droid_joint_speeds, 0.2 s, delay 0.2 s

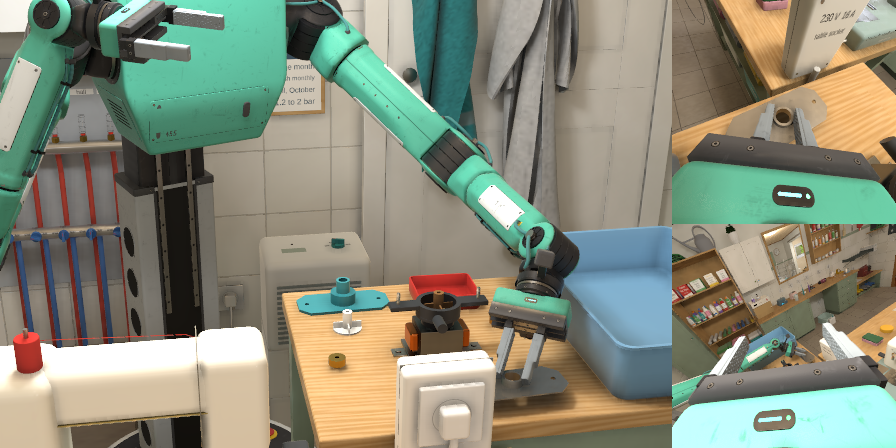R joints 42 34 -3 141 -118 73 28, 501 -167 504, 73 68 -7, 67 -72 -17, 110. L joints 50 23 -44 54 -91 50 -57, 821 152 45, 44 -68 -58, -84 -55 0, 29. Torso joints 744. Base. Camera 1683 -672 733, -79 48 -37, 52 85 0

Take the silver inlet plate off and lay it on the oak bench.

[0.00, 0.00, 0.00, 0.00, 0.00, 0.00, 0.00, 0.00, -0.01, -0.02, 0.00, -0.05, 0.02, -0.01, -0.05, 1.00, 0.000, 0.000, 0.000, 0.00]
